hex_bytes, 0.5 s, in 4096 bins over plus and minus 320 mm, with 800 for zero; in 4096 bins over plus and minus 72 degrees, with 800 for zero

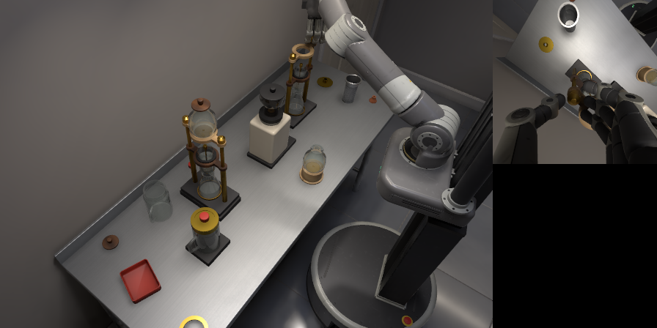R 286 906 1449, 0 100 0, 1 0 -100, 33, tips 0 -29 176, 30 23 177, 0 27 179, -30 22 177. Base. Camera 2064, 1 77 64, 100 -1 0

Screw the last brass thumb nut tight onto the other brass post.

8037FD8027FC7FE15CC4F800810805800800800800800800800800800800800800
